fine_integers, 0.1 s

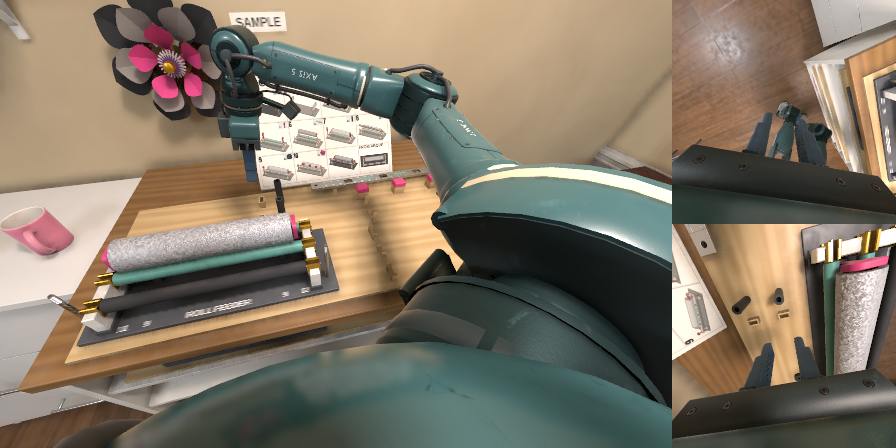R 525 -243 1013, 6 12 -99, -86 51 1, 30. L 331 331 1051, 0 0 -100, 34 -94 0, 32. Base. Head -45 45. Camera 87 -57 1295, 50 -50 -71, -71 -71 0
52515,-24290,101283,-14940,26328,1071,2971,33067,33076,105099,30921,5484,45,3229,0,0,0,-7853,7868

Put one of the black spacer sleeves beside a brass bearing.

54530,-29488,98675,-14740,25951,1231,2971,33064,33057,105109,30930,5485,42,3229,-1,-2,0,-7828,7868
